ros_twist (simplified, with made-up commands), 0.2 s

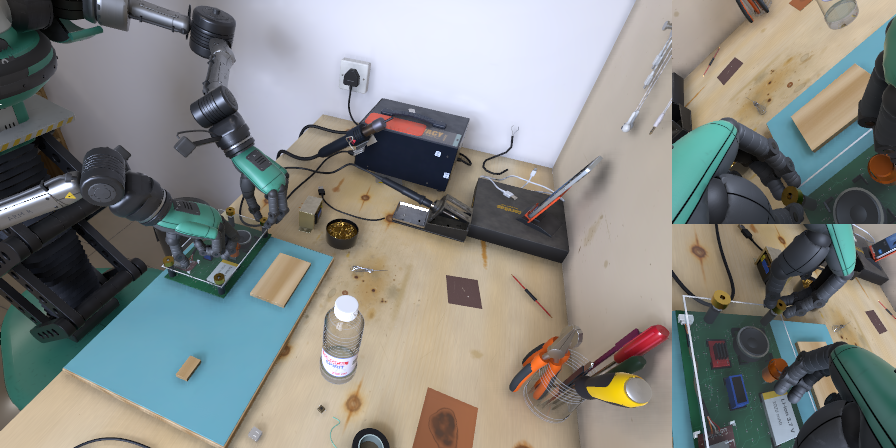R 548 -30 61, 1 -1 -100, 63 78 0, 50, tips 15 14 124, 24 79 125, 6 80 125, -10 40 66, -21 39 59. L 587 102 65, 0 -1 -100, -100 3 0, 9, tips 15 -35 124, 24 -60 125, 6 -58 125, -10 -40 63, -21 -39 57. Base. Camera 926 -399 558, -27 72 -64, 91 41 7

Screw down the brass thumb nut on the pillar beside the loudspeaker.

right_twist: {linear: {x: 0.000, y: 0.000, z: 0.000}, angular: {x: 0.00, y: 0.00, z: 0.00}}
right_gripper: {position: 0.050}
right_thumb: {thumb_x: 0.000, thumb_y: 0.000, thumb_z: 0.000}
right_index: {index_x: 0.000, index_y: 0.000, index_z: 0.000}
right_middle: {middle_x: 0.000, middle_y: 0.000, middle_z: 0.000}
right_ring: {ring_x: 0.000, ring_y: 0.000, ring_z: 0.000}
right_little: {little_x: 0.000, little_y: 0.000, little_z: 0.000}
left_twist: {linear: {x: 0.000, y: 0.000, z: 0.000}, angular: {x: 0.04, y: 0.00, z: -1.18}}
left_gripper: {position: 0.000}
left_thumb: {thumb_x: 0.000, thumb_y: 0.000, thumb_z: 0.000}
left_index: {index_x: 0.000, index_y: 0.006, index_z: -0.002}
left_middle: {middle_x: 0.003, middle_y: 0.006, middle_z: -0.002}
left_ring: {ring_x: 0.000, ring_y: 0.000, ring_z: -0.012}
left_little: {little_x: 0.000, little_y: -0.005, little_z: -0.006}
cmd_vel: {linear: {x: 0.000, y: 0.000}, angular: {z: 0.00}}
